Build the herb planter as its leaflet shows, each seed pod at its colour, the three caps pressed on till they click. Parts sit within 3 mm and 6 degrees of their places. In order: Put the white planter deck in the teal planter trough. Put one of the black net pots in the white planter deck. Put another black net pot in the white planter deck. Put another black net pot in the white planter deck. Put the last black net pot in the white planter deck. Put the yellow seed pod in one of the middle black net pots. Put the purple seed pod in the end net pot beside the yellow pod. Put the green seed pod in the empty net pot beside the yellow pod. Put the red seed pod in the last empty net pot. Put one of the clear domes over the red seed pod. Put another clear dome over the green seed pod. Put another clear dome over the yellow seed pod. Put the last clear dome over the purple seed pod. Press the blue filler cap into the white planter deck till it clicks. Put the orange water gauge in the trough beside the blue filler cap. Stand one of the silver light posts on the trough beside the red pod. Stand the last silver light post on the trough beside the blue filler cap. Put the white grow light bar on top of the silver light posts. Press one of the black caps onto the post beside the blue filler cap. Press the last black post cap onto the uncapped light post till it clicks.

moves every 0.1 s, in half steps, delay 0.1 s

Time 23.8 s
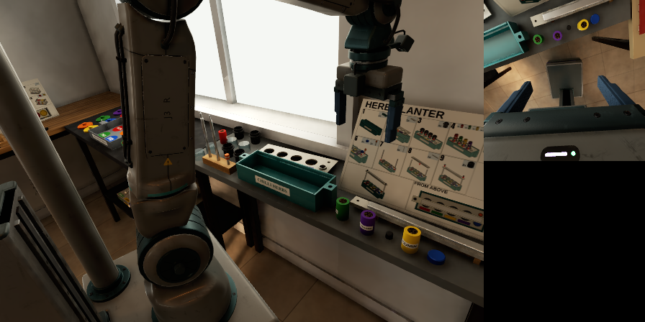C530 R550571385500600500552500415110e475491344

hold
B500500502
B500500508
B499500518
B498500528
B498500536
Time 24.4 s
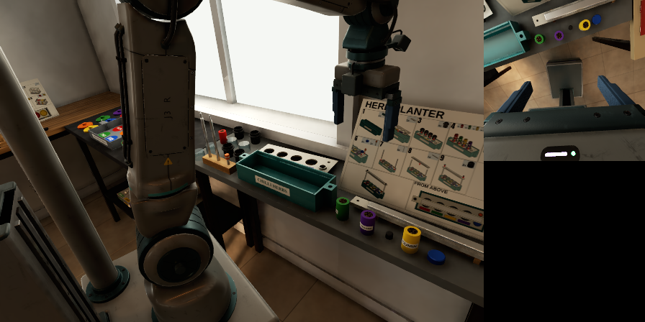C530 R549571387500600500554500416110e474491345

R498500502 B498500544
B497500551
B497500558
B497500563
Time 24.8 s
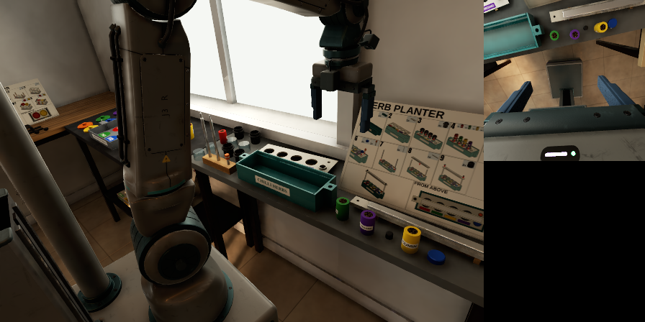C530 R540571399500600500564500423110e471491348

B496500569
B496500574
B496500579
B496500582
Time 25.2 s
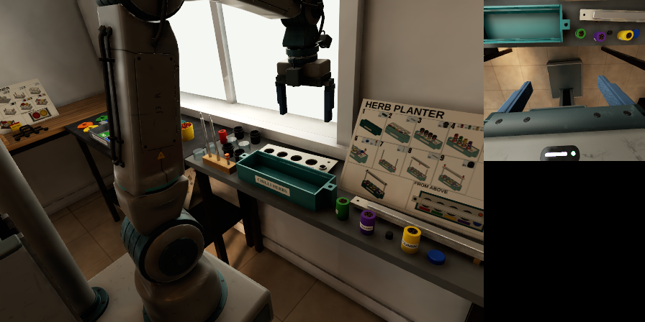C530 R520571418500600500580500439110e464491353

R500500500 B495500585
B495500586
B495500586
B495500585
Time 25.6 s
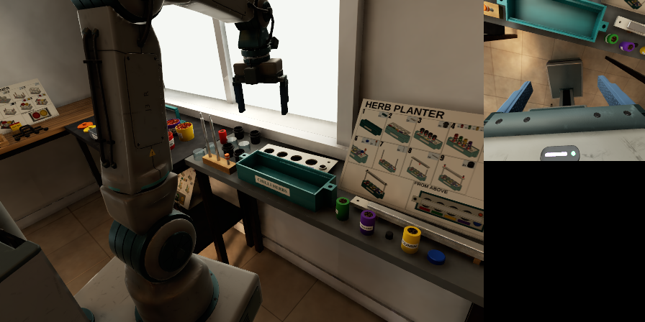C530 R494571432500600500592500461110e456491356

R500500500 B495500584
B496500582
B496500579
B496500574
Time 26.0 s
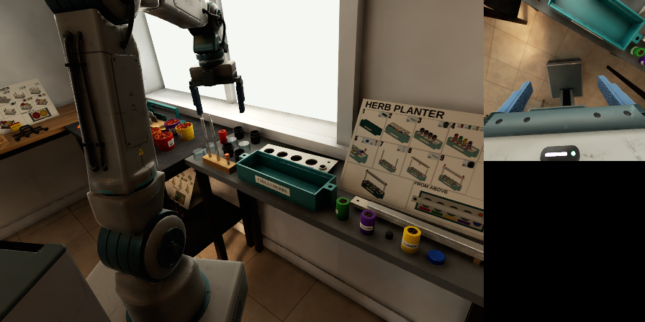C530 R466571440500600500599500484110e447491357

B496500569
B496500562
B497500556
B497500548
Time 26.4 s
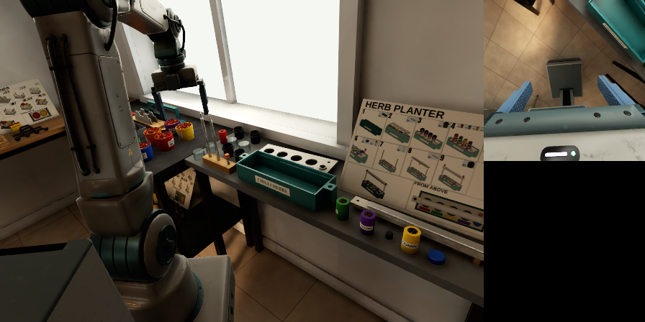C530 R443571441500600500600500504110e441491356

R502500502 B498500541
B498500532
B499500524
R502500500 B499500515
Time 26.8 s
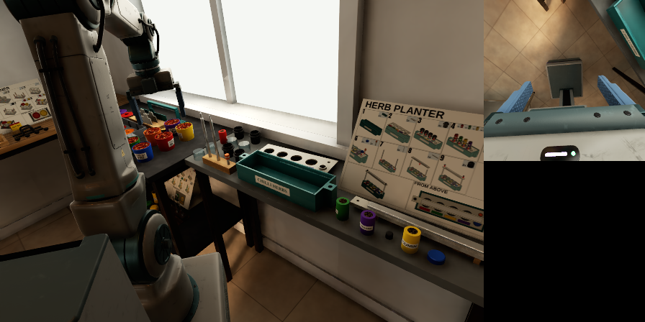C530 R430571440500600500599500514110e438491355

B500500507
R502500500 B505500502
B516500503
B530500506
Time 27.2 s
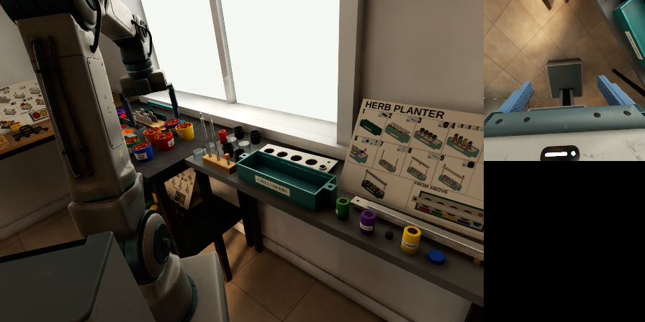C530 R427570441500600500598500517110e436491358

B542500509
B551500510
B558500513
B563501515
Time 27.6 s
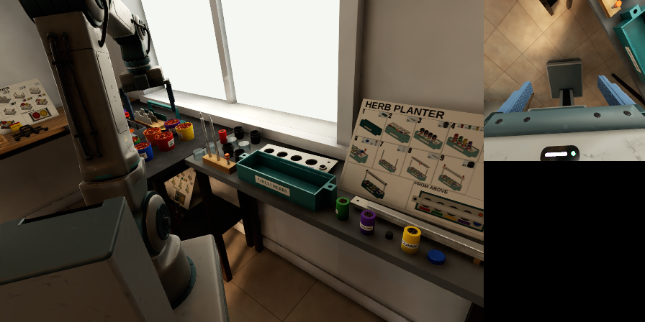C530 R420571459500600500598500520110e431491378

B566501517
B565501516
B561501514
B554501513
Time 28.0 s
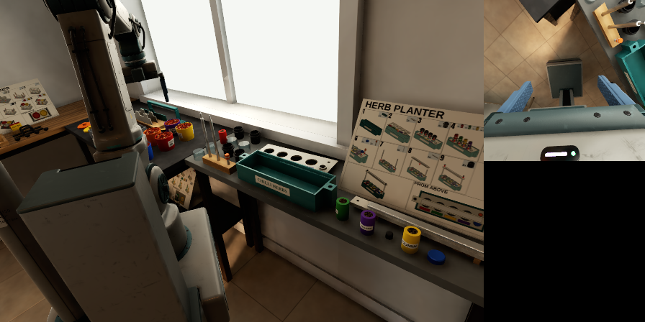C530 R408571485500600500597500525110e424491404

B546500511
B535500508
B523500506
B510500503
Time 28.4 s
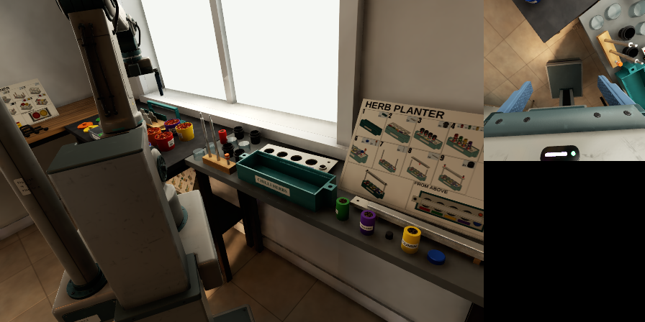C530 R400571501500600499596500527110e419491417

hold
hold
R514496501500504500500 B500500500
R532494503500508500493
